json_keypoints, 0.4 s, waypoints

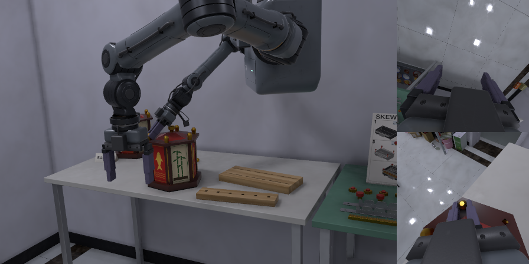R 453 -412 226, 66 23 -71, 32 -95 -1, 20. L 440 329 297, 0 0 -100, 94 -34 0, 94. Base. Camera 282 1315 628, -2 -97 -23, -100 3 -5
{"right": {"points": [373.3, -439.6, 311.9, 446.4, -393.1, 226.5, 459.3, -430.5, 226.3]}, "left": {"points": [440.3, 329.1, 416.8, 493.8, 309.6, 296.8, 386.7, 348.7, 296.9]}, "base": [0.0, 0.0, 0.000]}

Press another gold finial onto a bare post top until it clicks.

{"right": {"points": [374.6, -439.3, 312.3, 445.3, -387.2, 226.6, 462.1, -435.9, 226.2]}, "left": {"points": [440.3, 329.3, 417.3, 493.7, 309.8, 297.2, 386.7, 349.0, 297.3]}, "base": [0.1, 0.1, 0.000]}
